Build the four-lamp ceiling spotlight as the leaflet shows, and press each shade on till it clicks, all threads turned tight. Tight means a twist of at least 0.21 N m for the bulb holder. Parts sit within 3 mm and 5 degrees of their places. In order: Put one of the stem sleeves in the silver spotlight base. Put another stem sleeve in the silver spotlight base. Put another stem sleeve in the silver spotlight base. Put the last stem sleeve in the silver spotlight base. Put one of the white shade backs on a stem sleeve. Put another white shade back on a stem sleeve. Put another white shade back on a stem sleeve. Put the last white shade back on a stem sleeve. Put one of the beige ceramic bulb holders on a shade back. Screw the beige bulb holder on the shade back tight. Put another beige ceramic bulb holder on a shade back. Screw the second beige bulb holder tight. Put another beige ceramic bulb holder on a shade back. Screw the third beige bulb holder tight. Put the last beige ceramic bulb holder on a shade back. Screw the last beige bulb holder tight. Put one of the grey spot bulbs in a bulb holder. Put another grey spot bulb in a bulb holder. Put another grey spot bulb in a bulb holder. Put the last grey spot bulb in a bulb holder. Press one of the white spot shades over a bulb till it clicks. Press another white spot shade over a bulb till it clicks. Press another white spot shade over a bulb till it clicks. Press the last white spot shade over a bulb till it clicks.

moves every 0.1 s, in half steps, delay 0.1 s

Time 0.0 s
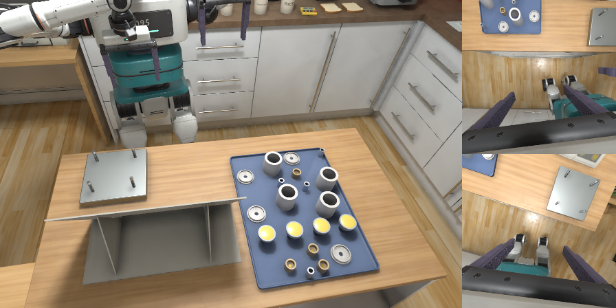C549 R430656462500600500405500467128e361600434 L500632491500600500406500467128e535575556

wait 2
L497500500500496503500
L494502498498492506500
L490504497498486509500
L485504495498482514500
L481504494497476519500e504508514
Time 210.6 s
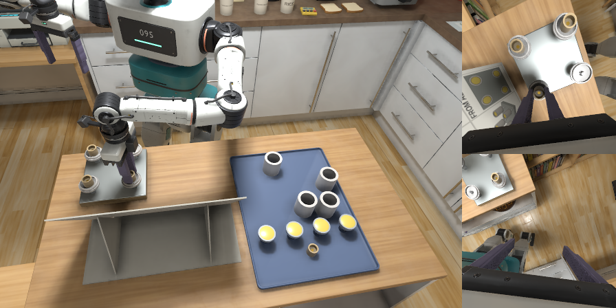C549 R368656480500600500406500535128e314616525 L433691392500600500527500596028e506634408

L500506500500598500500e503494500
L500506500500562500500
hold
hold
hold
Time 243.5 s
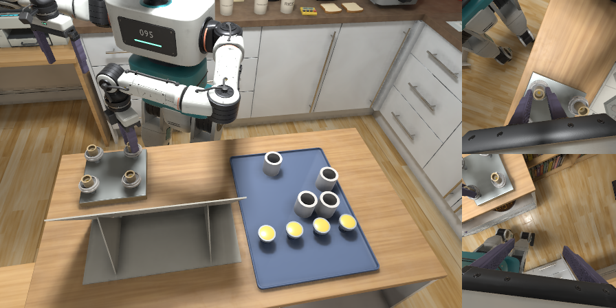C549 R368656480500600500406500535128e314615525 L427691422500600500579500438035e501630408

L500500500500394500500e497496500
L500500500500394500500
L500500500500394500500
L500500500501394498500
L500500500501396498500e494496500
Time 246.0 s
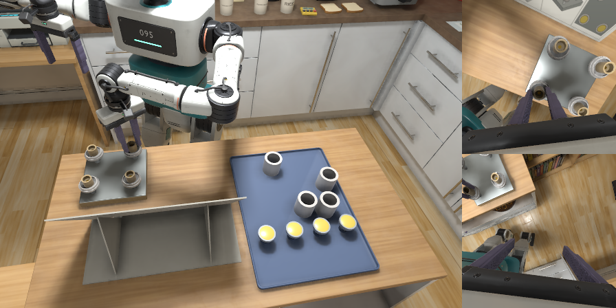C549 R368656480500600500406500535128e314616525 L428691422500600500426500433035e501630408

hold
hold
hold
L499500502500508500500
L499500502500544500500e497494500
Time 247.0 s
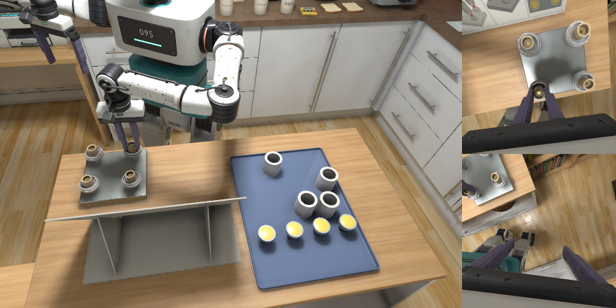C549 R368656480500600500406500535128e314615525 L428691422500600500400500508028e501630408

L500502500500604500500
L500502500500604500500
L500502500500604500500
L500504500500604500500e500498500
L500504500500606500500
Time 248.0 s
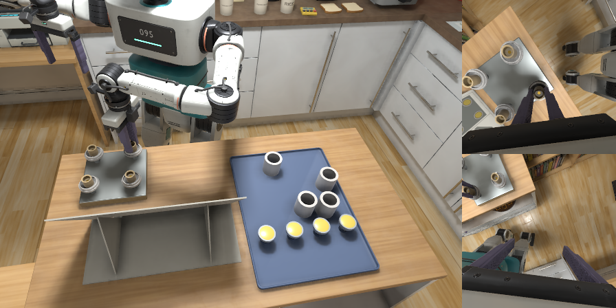C549 R368656480500600500406500535128e314615525 L428691422500600500546500589028e501630408

L500506500500604500500
L500506500500598500500
L500506500500562500500
hold
L500506500500506500500
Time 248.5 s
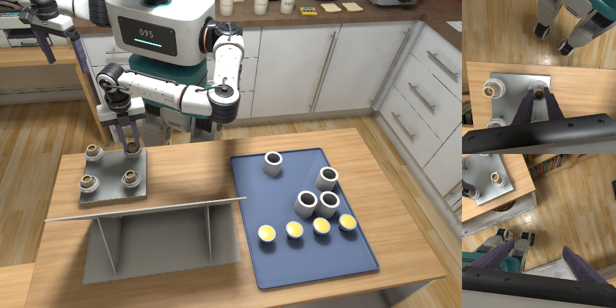C549 R368656480500600500406500535128e314615525 L428691422500600500594500534028e501630408

hold
hold
L500506500500502500517
hold
hold
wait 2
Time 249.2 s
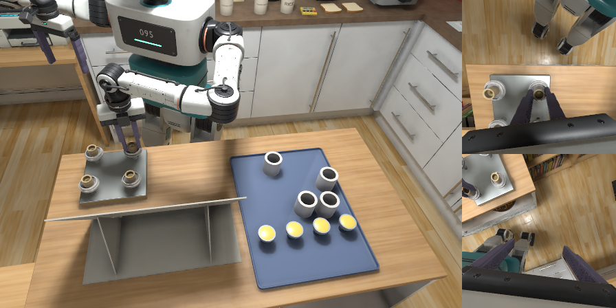C549 R368656480500600500406500535128e314615525 L428692422500600500594500533045e501630408

hold
L501496498
L505480497
L515466495500498500521
L543464490500490500500e544476501
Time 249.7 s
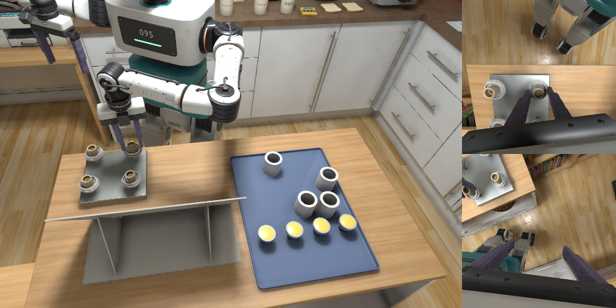C549 R368656480500600500406500535128e314615525 L429688421500600500594500533045e503629408

L572470480500482500500
L593482475500476500500
L602498474501472498500
L604504474501470498500
L604506474501470498500
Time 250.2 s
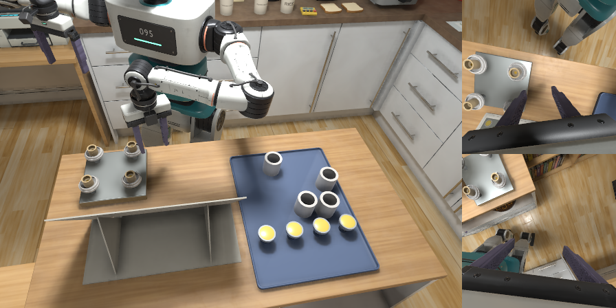C549 R368656480500600500406500535128e314615525 L453684415500600500584501554066e528627412

L606506472501470498500
L604506471501470498500
L603506473501472498500
L603506473498472499500
L604506474498470499500
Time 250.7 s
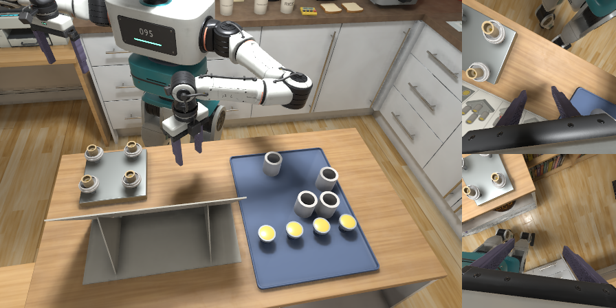C549 R368656480500600500406500535128e314615525 L482686407499600500566500575066e554629426

L606504472501470498500
L604504471501472498500
L604506468500470497500
L601506463498470499500
L598506457500470500500
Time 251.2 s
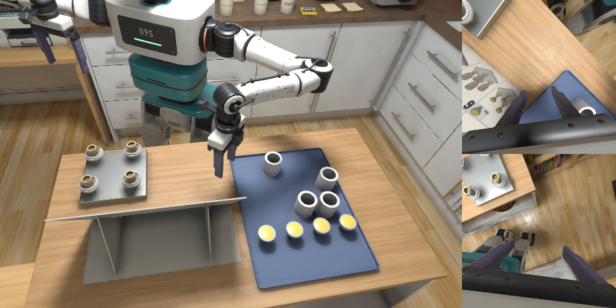C549 R368656480500600500406500535128e314615525 L510687398499600500543500590066e569628444

L593506448501472498500
L586504437500472497500
L574504424498470499500
L559504413498470499500
L538504401498470499500
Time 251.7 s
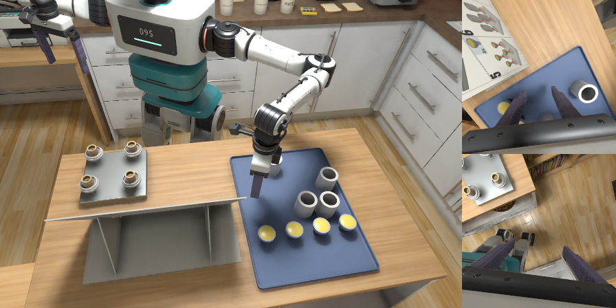C549 R368656480500600500406500535128e314615525 L532689380499600501516499599066e569628444

Re502500501 L522502395498472499500e451500431
L512502397497472497500
L507502406497472497500
L503510429497480497500
L501512453497490497500
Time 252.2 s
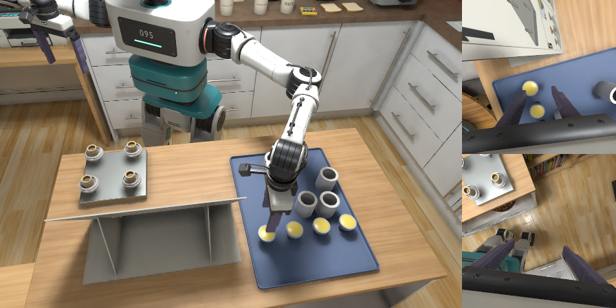C549 R368656480500600500406500535128e314615525 L536690355499600501491499600066e555629427

L500508476
L499502492498498499500
L498500499
hold
hold
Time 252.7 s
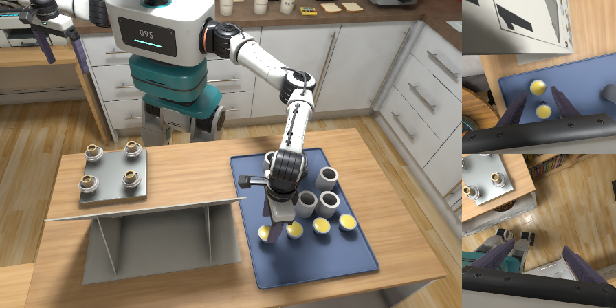C549 R368656480500600500406500535128e314615525 L536691352500600500489500599066e553629425

hold
L497524497
L495548496
L497556497
L498548499
L500528500
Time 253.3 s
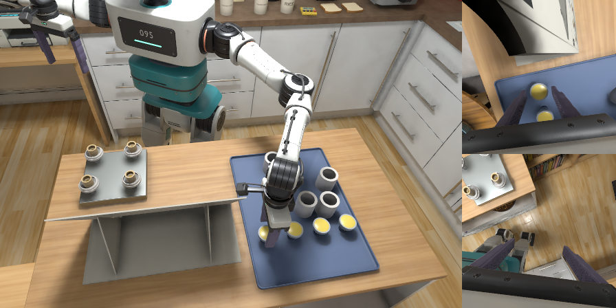C549 R368656480500600500406500535128e314615525 L535701352500600500489500599066e552633425

hold
hold
L500498500500500500473
hold
L500500500
hold
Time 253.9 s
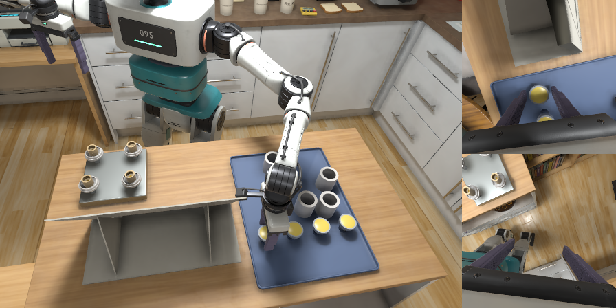C549 R368656480500600500406500535128e314615525 L535703352500600500489500599049e552633425

hold
hold
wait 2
L500484500
L500468500
L499450504
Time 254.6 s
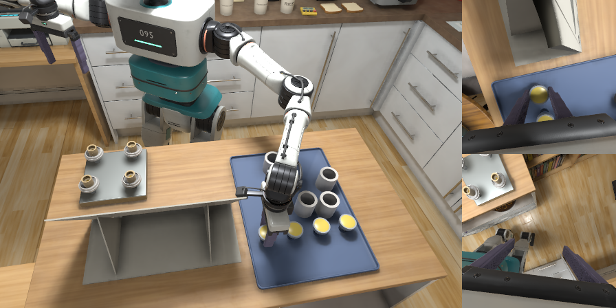C549 R368656480500600500406500535128e314615525 L535700352500600500489500599048e552632425

L498438511
L494428534500498500500e530474523
L487430560500494500500e541472541
L481450584502492501500e551486552
L470474596502490501500
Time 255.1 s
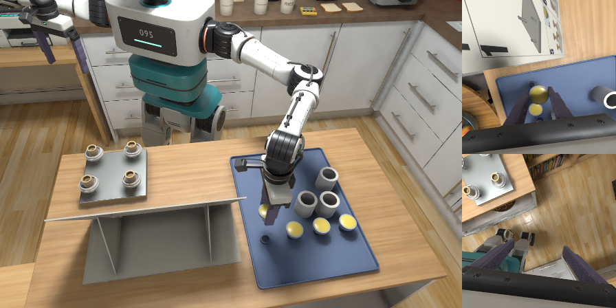C549 R368656480500600500406500535128e314615525 L533683364500600499486501599048e561627433

L448488588502488501500
L423492571504486501500
L404494550504486501500
L395494533502488501500
L392492521502488501500
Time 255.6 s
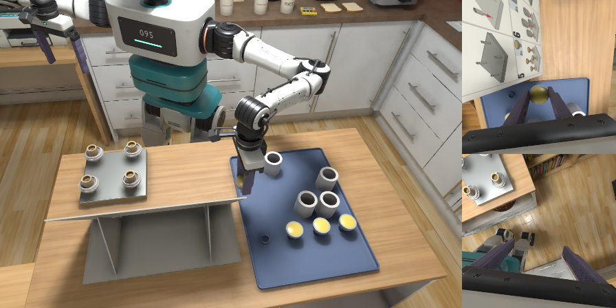C549 R368656480500600500406500535128e314615525 L512680381501600499474501596048e563627435

L390492514502488501500e449490448
L390492508502488501500
L391492504502488501500
L390492503500488503500
L391492501499486502500
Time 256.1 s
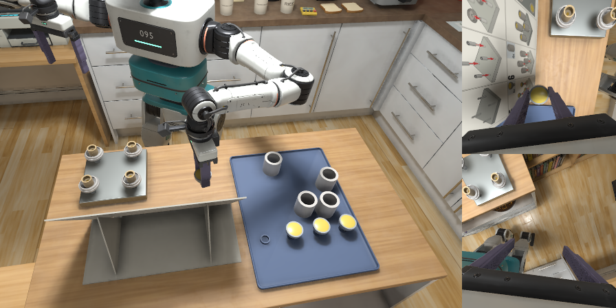C549 R368656480500600500406500535128e314615525 L483678383500600500462500593048e546625420

L392490502500486500500
L392490502500488500500
L392492502499488502500
L392492502499488502500e414486474
L391490501499488502500
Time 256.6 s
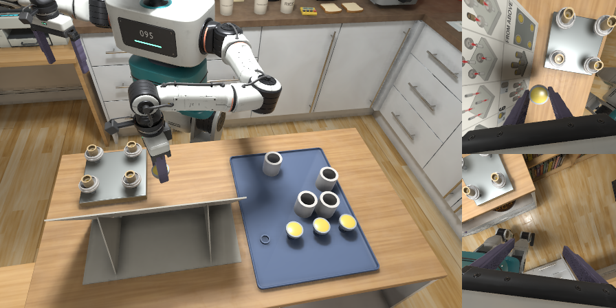C549 R368656480500600500406500535128e314615525 L453675384501600501451500587048e522623410

L391490501499488502500
L392492502499488502500
L392492502499488502500
L392492502499488502500
L392494502499488502500e393484516
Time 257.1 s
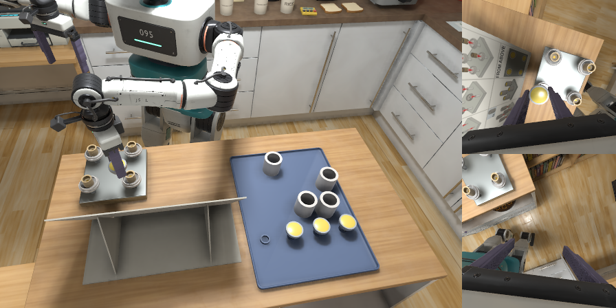C549 R368656480500600500406500535128e314615525 L423673385501600501441500581048e493620409

L398502502499488502500
L409508501499488502500
L435518499
L463522497
L486516498
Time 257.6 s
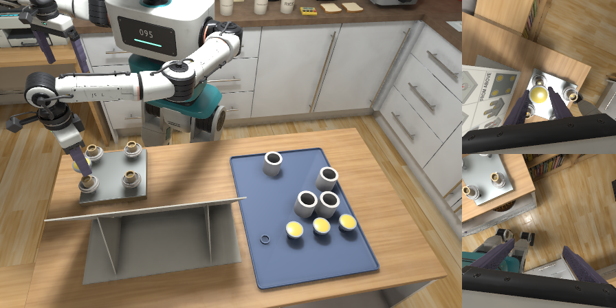C549 R368656480500600500406500535128e314615525 L403676386501600501435500576048e471620416

L496506499499500502500
hold
hold
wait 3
L501506498
L501514498
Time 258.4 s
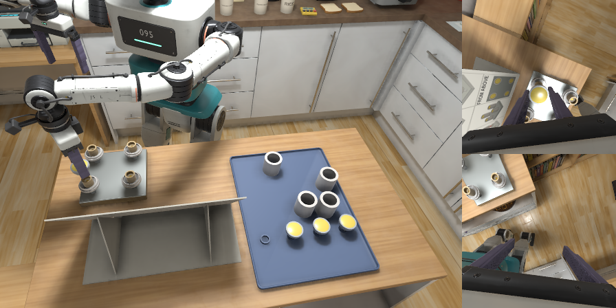C549 R368656480500600500406500535128e314615525 L402677386500600500435500576048e471621415

L501516498
L501514498
L500516500
L500518500
L500516500
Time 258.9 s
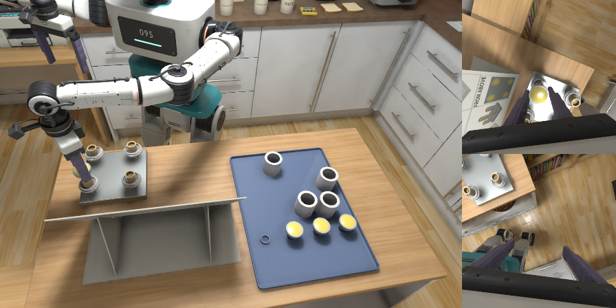C549 R368656480500600500406500535128e314615525 L402681386500600500435500576048e471623415

L500512500
L500508500
hold
hold
L500500500500500500518
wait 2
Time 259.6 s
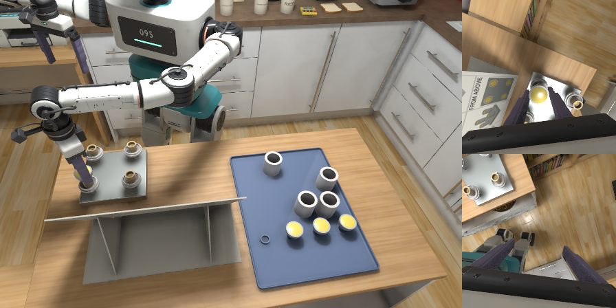C549 R368656480500600500406500535128e314615525 L402684386500600500435500576048e471624415

hold
hold
hold
L500498500
L500482500
L503462500
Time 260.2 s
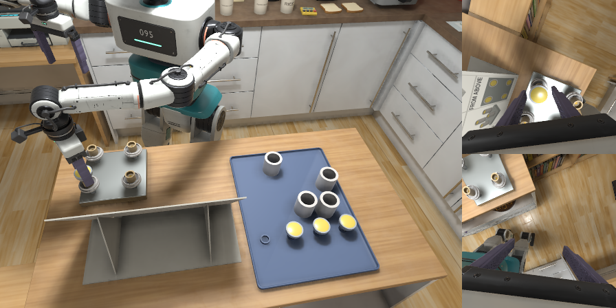C549 R368656480500600500406500535128e314615525 L403682386500600500435500576066e471623415

L523448501500498500500
L550446501500494500500e553470482
L578470501500492500500e589484474
L600498504500490500500e607506471
L608514503501488498500e613514479
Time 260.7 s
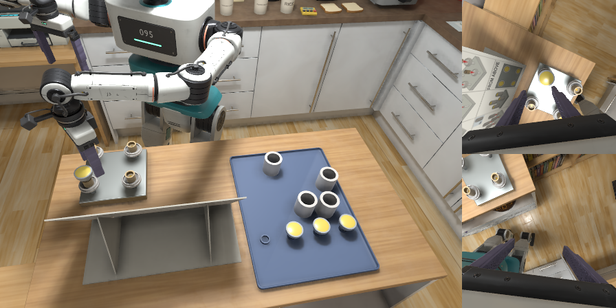C549 R368656480500600500406500535128e314615525 L418673386499600499431500572066e489619410

L611514503501486498500
L610514505501488498500
L610514505503488500500
L608514503503488500500
L608516503501488498500e596510520
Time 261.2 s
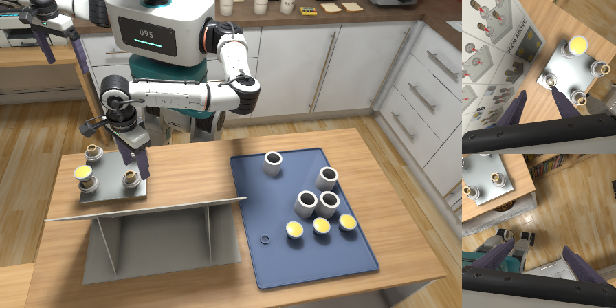C549 R368656480500600500406500535128e314615525 L448677386499600499423500564066e519624409

L608514503501488498500e597508528
L608514503501486498500e592506534
L609514502503486497500
L609514502501488498500
L608512501501488498500
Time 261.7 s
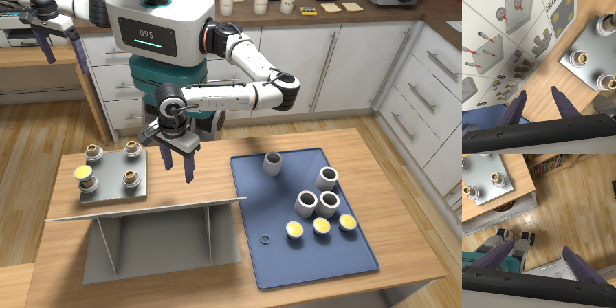C549 R368656480500600500406500535128e314615525 L477680387500600499416500554066e545626419

L608514498501488498500
L607512492501488498500
L607512489501488498500
L606512481500488500500
L604512474500488500500
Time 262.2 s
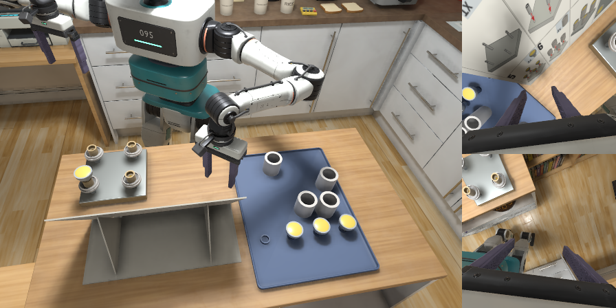C549 R368656480500600500406500535128e314615525 L507684384499600500410500544066e562628434

L602512467501488498500
L601512460500488497500
L596512450498488499500e509496511
L592510445498486499500e501496498
L589508439498486499500e492498485
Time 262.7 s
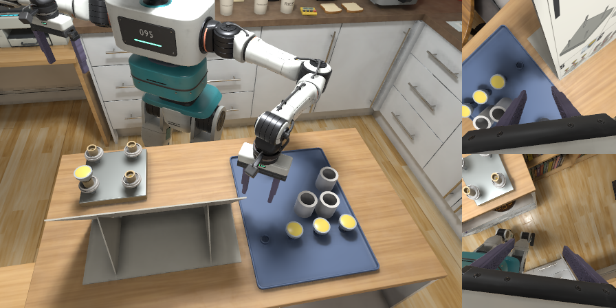C549 R368656480500600500406500535128e314615525 L534687372499600500406499533066e566628439

L585510436498488499500e482502474
L580510437498488499500e478500468
L572510444498488499500e472500465
L552512458498492499500e474502472
L532514472498496496500e482502482
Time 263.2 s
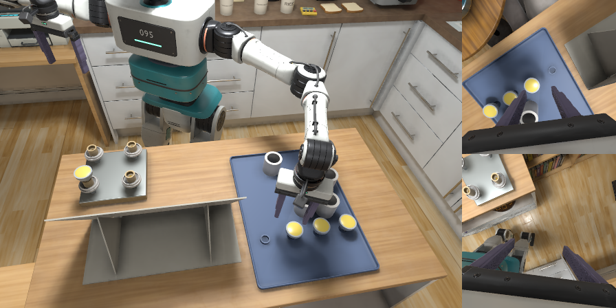C549 R368656480500600500406500535128e314615525 L554690357499600501403498523066e560628431

L515510486
hold
hold
hold
hold
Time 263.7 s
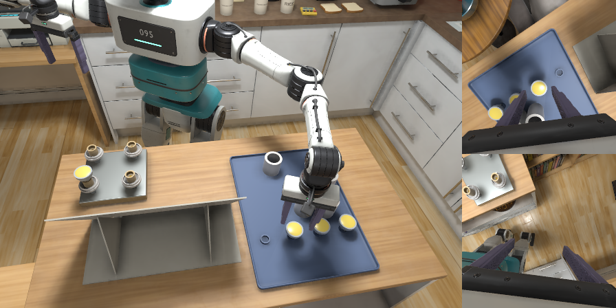C549 R368656480500600500406500535128e314615525 L556691355500600500402500522066e558628430

L498524499
L498550499
L500556500
L500546500
L500528500499500502500
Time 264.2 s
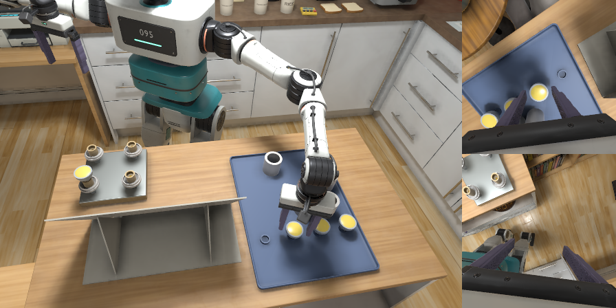C549 R368656480500600500406500535128e314615525 L555702355501600500402500522066e558632430

hold
hold
L500498500500500500473
hold
hold
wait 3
